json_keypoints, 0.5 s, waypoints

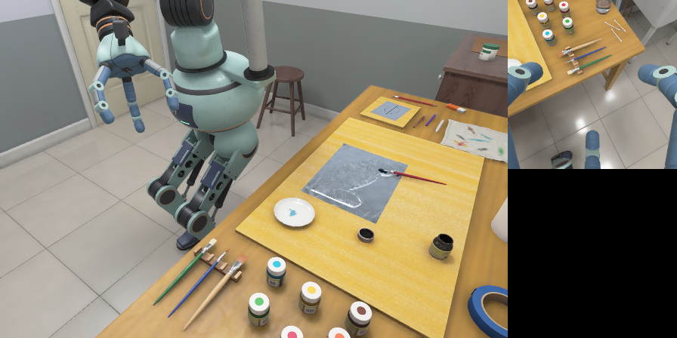R 309 328 945, 20 67 -71, 73 -59 -35, 108, tips 0 -64 147, 52 30 147, -52 30 147. Camera 534 849 1221, -57 -57 -60, -72 70 2
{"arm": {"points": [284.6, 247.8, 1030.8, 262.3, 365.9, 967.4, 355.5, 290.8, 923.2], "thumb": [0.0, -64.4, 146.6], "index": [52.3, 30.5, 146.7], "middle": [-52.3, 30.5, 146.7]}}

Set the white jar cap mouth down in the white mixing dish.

{"arm": {"points": [242.0, 338.8, 1005.1, 207.5, 445.0, 941.9, 270.0, 398.1, 894.8], "thumb": [0.0, -49.2, 146.5], "index": [33.5, 19.3, 146.6], "middle": [-33.5, 19.3, 146.6]}}
